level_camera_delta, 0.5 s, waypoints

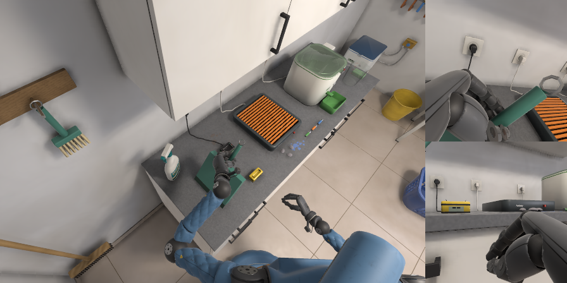R 433 1232 382, -73 58 37, 2 -52 85, 0, tips 16 41 123, 24 52 124, 6 50 124, -13 51 121. L 111 940 496, 60 56 57, 68 2 -73, 16, tips 17 -27 124, 25 -59 125, 6 -60 124, -14 -59 121. Camera 1405, 2 85 53, 100 -3 0

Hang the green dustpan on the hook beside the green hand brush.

R501500500501499501500t501504499i500498499m500500499r500500500 L439428454517501476485t504465485i498520491m500507497r500505498
